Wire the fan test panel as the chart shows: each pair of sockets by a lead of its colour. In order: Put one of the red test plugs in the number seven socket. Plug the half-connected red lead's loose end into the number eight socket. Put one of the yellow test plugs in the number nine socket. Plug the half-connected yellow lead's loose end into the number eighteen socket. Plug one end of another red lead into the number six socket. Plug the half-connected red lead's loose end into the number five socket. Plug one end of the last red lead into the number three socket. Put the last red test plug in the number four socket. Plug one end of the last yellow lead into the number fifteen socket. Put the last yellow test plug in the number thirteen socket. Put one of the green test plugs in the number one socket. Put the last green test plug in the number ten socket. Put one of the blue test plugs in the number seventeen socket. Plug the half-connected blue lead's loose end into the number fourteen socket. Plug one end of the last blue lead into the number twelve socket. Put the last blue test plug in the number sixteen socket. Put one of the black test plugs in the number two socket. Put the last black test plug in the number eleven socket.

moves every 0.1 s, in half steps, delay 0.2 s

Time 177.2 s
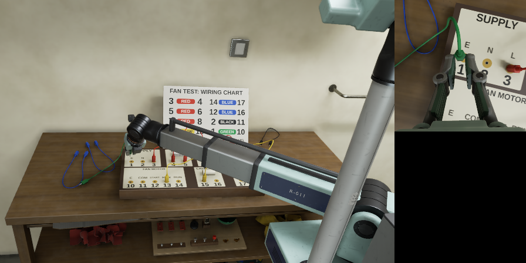C529 R451692545476581554592500540014e486645503

hold
R500510498
R500520498
R500526498
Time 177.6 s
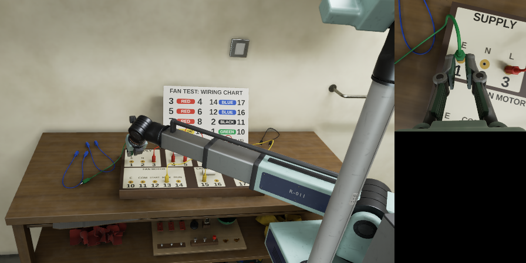C529 R452693546477581554592500540014e487647504

R500526500
R500522500
R500520500
R500516500
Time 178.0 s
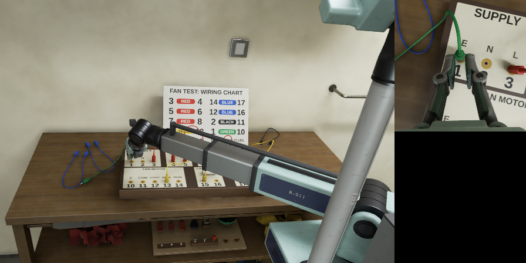C529 R452697545477581554592500540014e487650503

R500512500
hold
hold
hold
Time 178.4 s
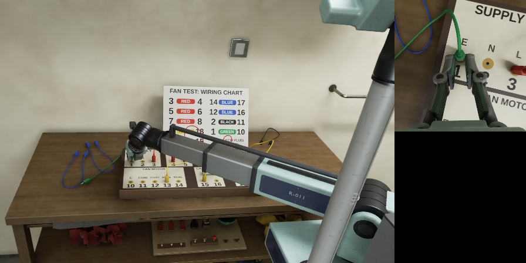C529 R452700546477581554592500540014e487652503

R500514502
R498524502496500498500
R498530504494500498500
R498530504
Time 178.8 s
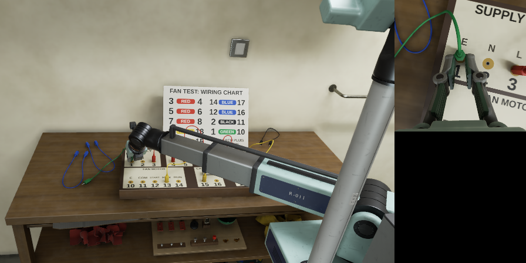C529 R452700546476581554592500540014e487653503

R498528504
hold
hold
hold
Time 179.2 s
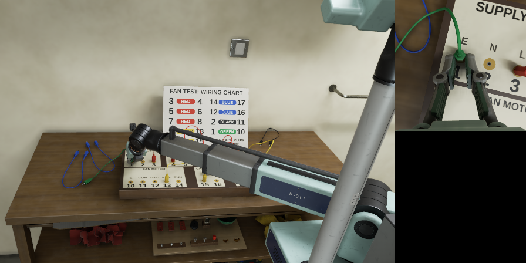C529 R452702546476581553592500540014e487655504

R498514502
R500508502
R500502500498500500500
R500498500
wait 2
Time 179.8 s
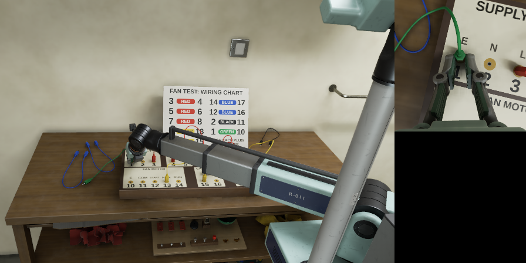C529 R452702546477582553592500540014e487654504

hold
hold
R500498500500500500514
hold
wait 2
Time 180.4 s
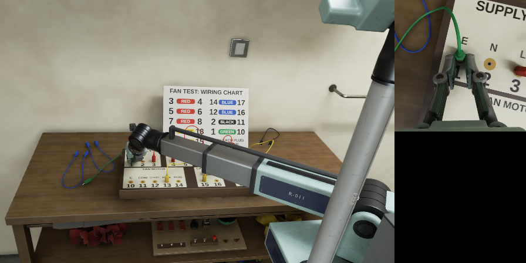C529 R452702546477582553592500540014e487654504

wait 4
R503490492
R507474483
R515444463
R518418447498502498500
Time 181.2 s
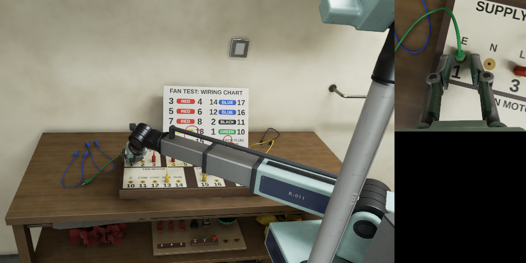C529 R452702546477582553592500540028e487654504

R501410438488508495500
R477420440475516490500
R453450458457528485500
R441480481443538481500
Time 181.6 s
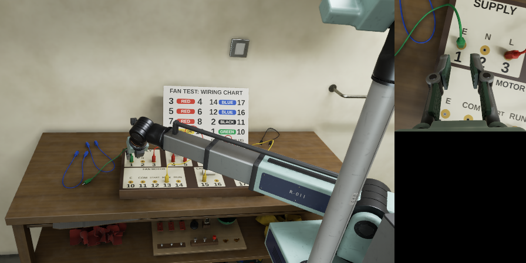C529 R454691538478583552592500539028e489644498

R442500499433544483500
R445514510427546486500
R449518514424546492500
R452520518422546496500
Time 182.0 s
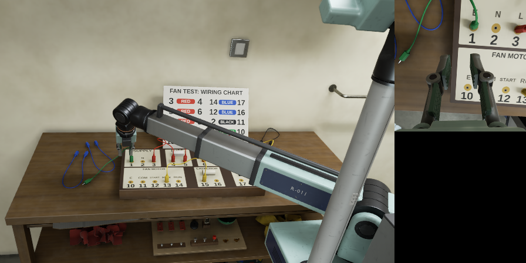C529 R446685533493595530598500522028e472632505

R454522518424546502500
R458524521423546506500
R460528519425546510500
R460528519424546516500
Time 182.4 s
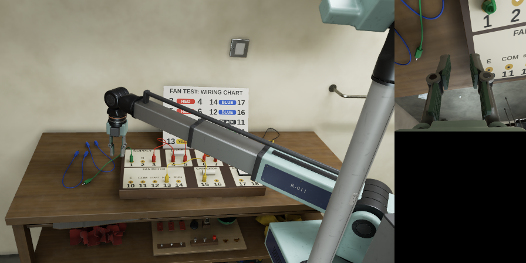C529 R438688535499599488600501495028e460633529

R462530519426546520500
R462532519430546525500
R456536519436542527500
R448542518446538528500
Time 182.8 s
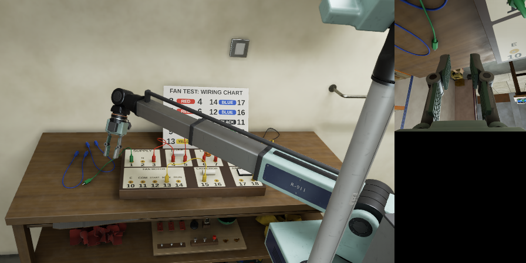C529 R431693538484585450595500469028e461644552

R449540516462526521500
R455532512
R471518506
R486508503498502502500
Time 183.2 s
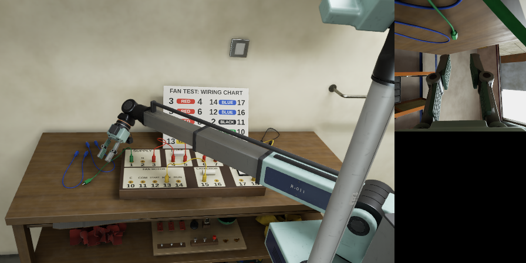C529 R424699541460562432586500449028e465662564

hold
hold
hold
R498504494500500500495
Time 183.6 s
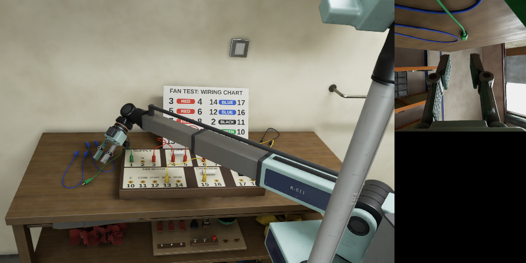C529 R420701542457559431585500447028e463665566

R495510488
R488520471
R483528459
R476538444
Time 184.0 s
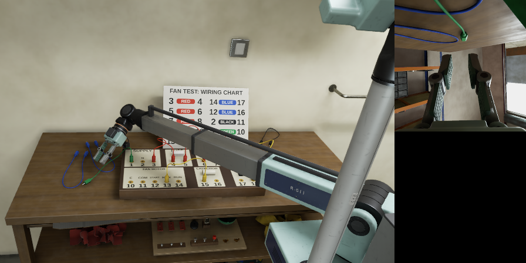C529 R420702541457559431585500447023e463666565

R473542438500498500500
R473546440
R474544448
R479536460
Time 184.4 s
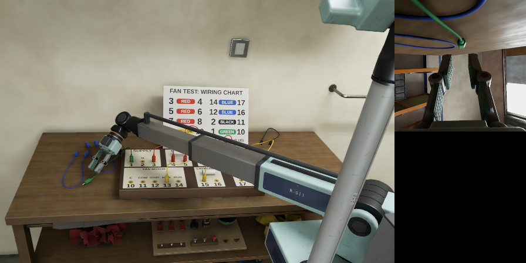C529 R416707533458559431585500447023e460671558

R486526475
hold
R496506494
hold
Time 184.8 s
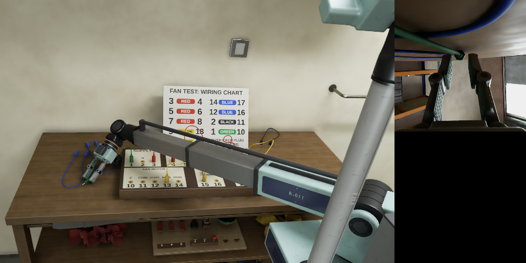C529 R413714526458559431585500448023e457676551

R498500500500500500477
hold
R500500500
hold
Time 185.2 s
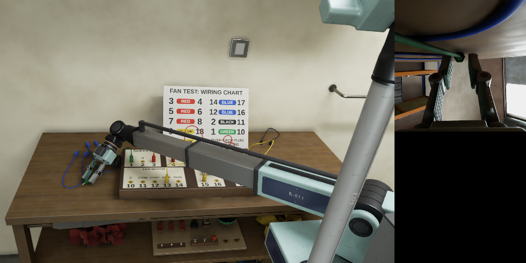C529 R412714525458559431585500448023e456677551

hold
hold
R502488502
R506470504502500498500
R513440509510500495500
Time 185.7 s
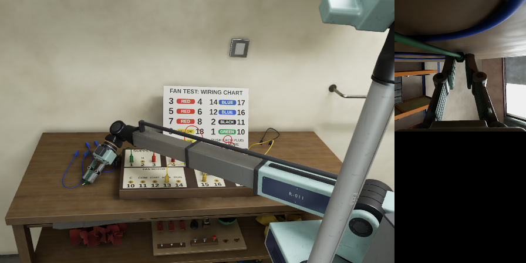C529 R412714525458559431585500448014e456677551

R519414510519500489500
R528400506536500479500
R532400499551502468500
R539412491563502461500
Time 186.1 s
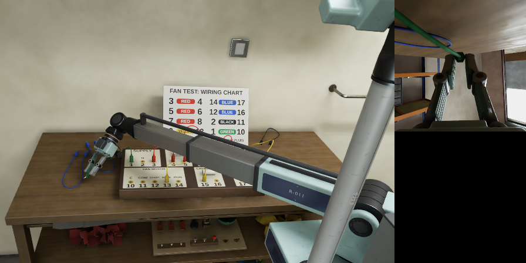C529 R414707527459562433585500448014e457668550

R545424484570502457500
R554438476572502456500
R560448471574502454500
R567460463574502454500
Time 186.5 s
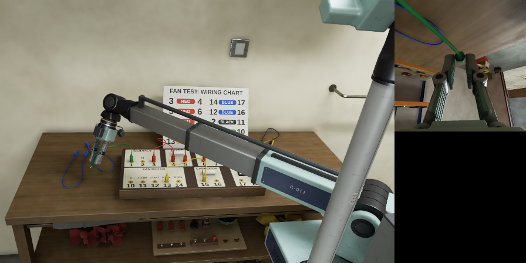C529 R421690525476589462585500447016e456643537

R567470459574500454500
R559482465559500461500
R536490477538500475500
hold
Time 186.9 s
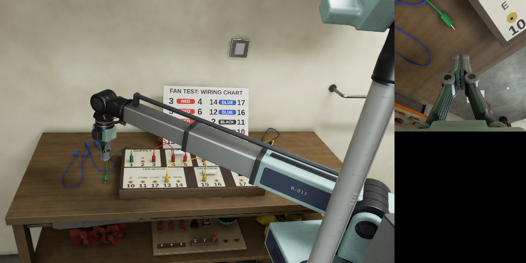C529 R430684520498600496585500447000e454629512

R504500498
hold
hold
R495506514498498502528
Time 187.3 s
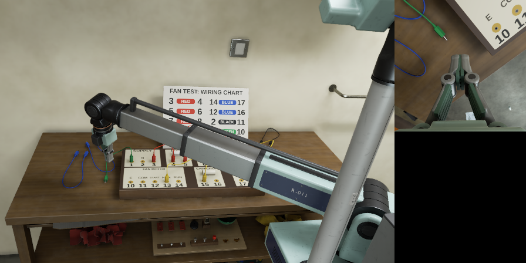C529 R435683517508599513585500447000e453629501

R490514527494496504500
R486522545479482510500
R486526555462468519500
R487526561446456526500
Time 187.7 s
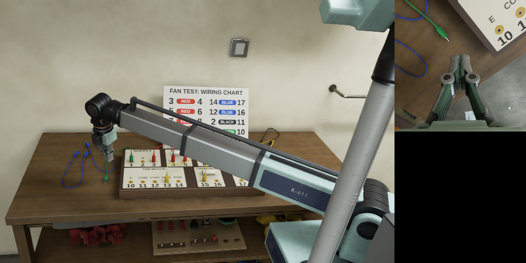C529 R434684520507599511585500448006e453629502

R487526563436448527500
R485526563428444522500
R483528563426444518500
R481528565427446512500
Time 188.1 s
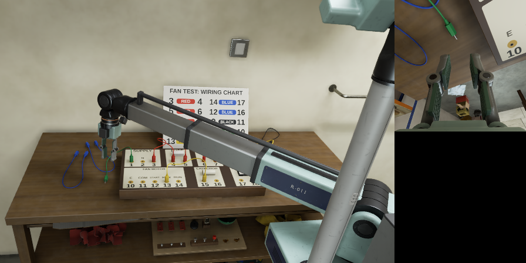C529 R432688529496598482596499470028e456633524

R479530565435452507500
R479528561454466502500
R482524551474480500500
R490516531
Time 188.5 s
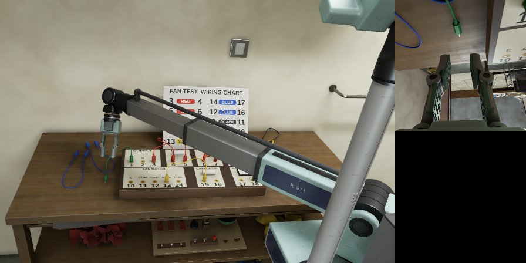C529 R428693540500583445600500500028e450644554

hold
hold
hold
hold
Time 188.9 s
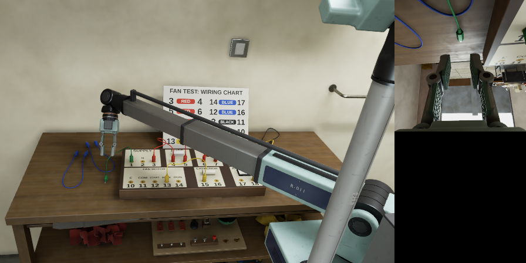C529 R427696545504579438600500506028e444650565

R500506496500500500495
R501514490
R502530480494502500500
R500544472488502499500
R501558462484502499500
R503566456482502501500
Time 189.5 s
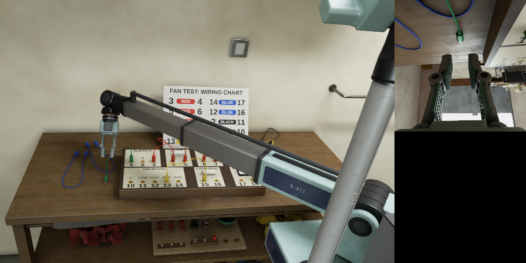C529 R427698544504578438600500506023e445652564

R504564454484500501500
R503560458486498499500
R501544468
R502530476
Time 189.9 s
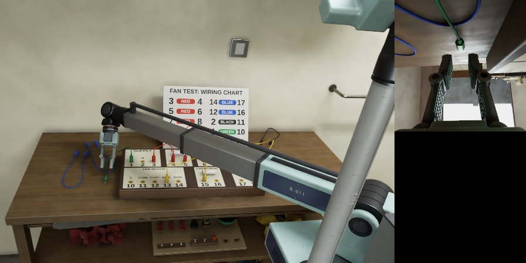C529 R427708537503572431600500505023e445664562

R501516486
hold
hold
R500500500500500500477
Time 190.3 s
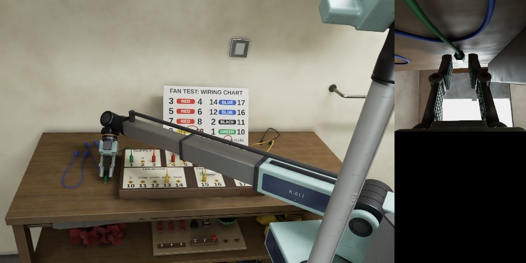C529 R428714533505570428600500506023e445671559

hold
hold
R500500500
hold
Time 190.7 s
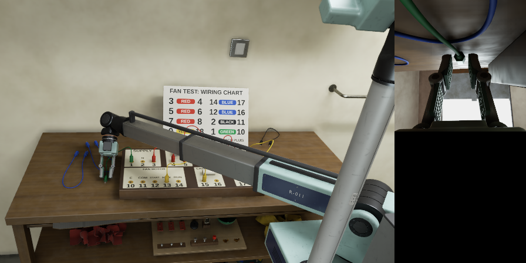C529 R427714532505570428600500506023e445671559

hold
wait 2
R502488502
R504472502502500500500
R508442505514504501500
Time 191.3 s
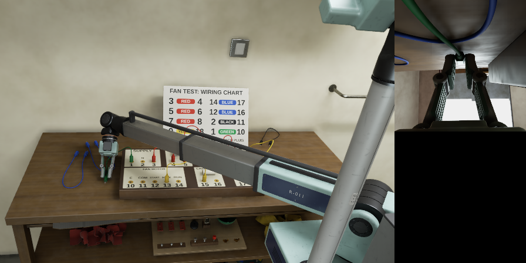C529 R427714532505570428600500506014e445671559

R512420503528506502500
R514410497548508502500
R519410491564508503500
R523418484576504502500
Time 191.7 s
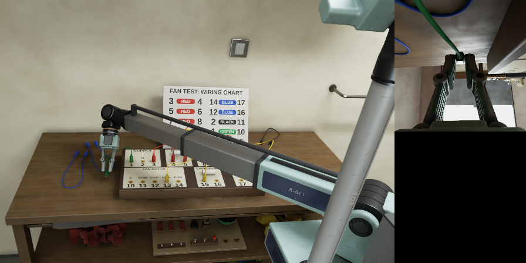C529 R428707533503574433600500505014e447663557

R530424478580502502500
R535434469582500500500
R541444461582500500500
R546454451582500500500
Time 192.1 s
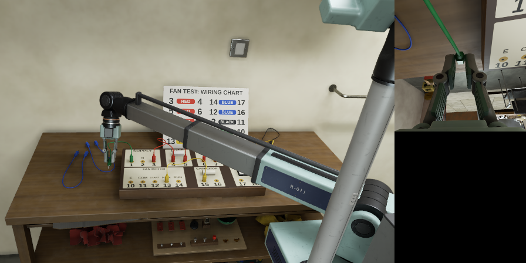C529 R433691530500596471600500501014e453640538

R550464446582502500500
R551476442582502500500
R553484442582502500500
R557492440582502500500
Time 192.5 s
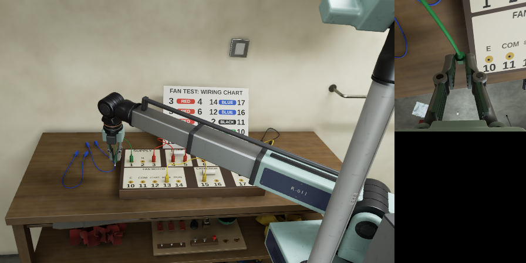C529 R440684523500599517600500501014e461630507

R561502441578504500500
R558528452562502499500
R551552470544502499500
R533558491524500500500
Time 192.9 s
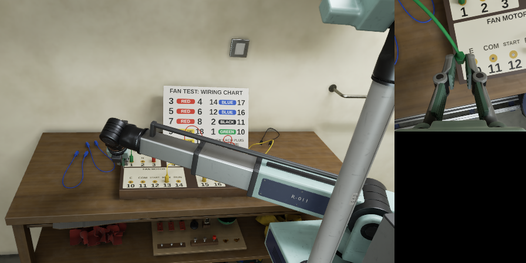C529 R450683513501581558600500499014e472636476

R518550503
R506532506
hold
hold
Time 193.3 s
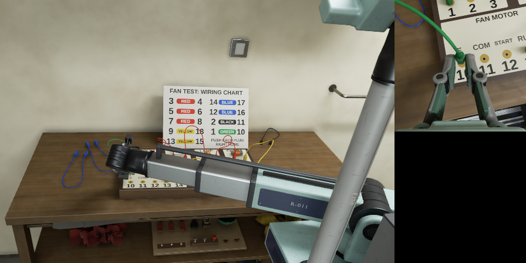C529 R455692511501572570600500499014e479649465

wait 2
R502508500
R502516498
R502524498
R500524500
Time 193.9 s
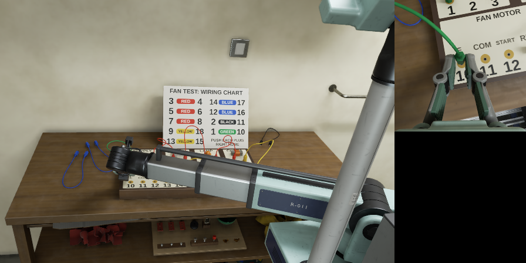C529 R455693511501572570600500499014e479651466

R500522500
R500520500
R500516500
R500512500
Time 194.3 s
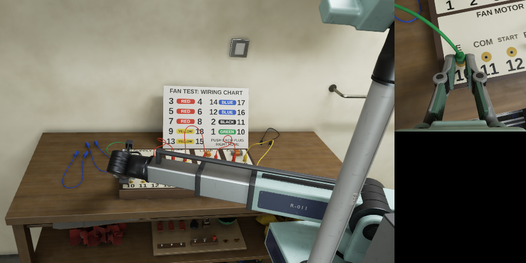C529 R455697511501572570600500499014e479655466

R500508500
hold
hold
hold
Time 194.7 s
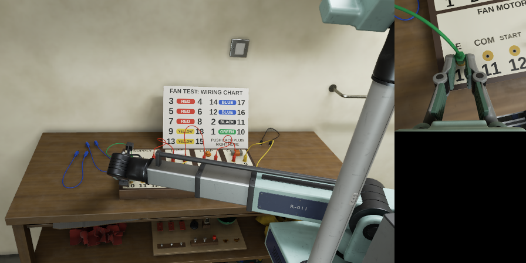C529 R455699511501572570600500499014e479656465

R500512502496500500500
R500522504
R500530504494500500500
R500530504
R500528504
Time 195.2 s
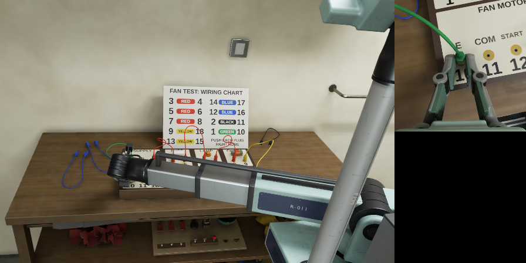C529 R455700511500572569600500499014e479657466

hold
hold
R500512504
R500506502
R500502502
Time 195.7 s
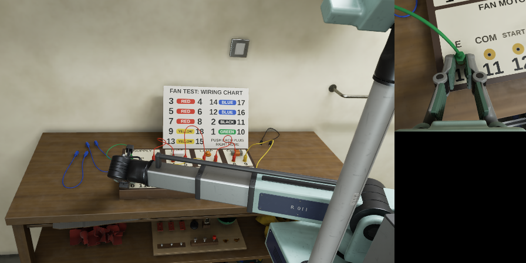C529 R455702511500572569600501499014e479659466

R500498502498500498500
hold
R500496502
hold
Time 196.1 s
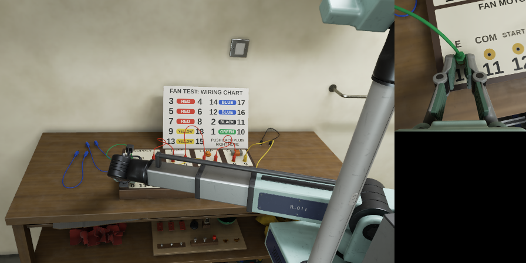C529 R455702511500573569600500499014e479658466

hold
R500500500
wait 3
R500500500500500500514
R500498502
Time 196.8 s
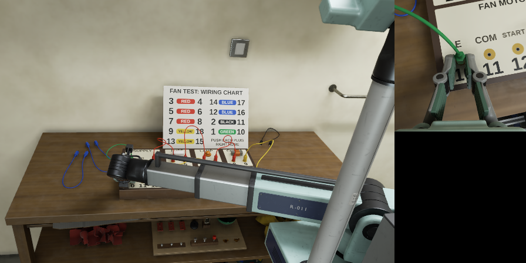C529 R455702511501573568600500499014e479658466

hold
hold
hold
hold
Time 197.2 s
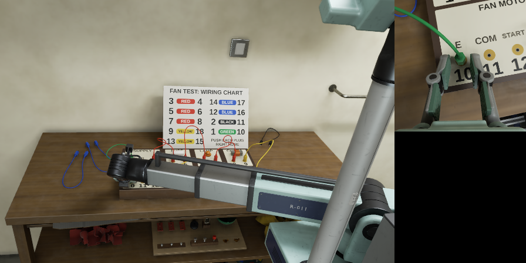C529 R455701512501573568600500499028e479658466

R501488490
R500474476
R500448450
R500424428
R497400413498494500500
R495386413492484499500
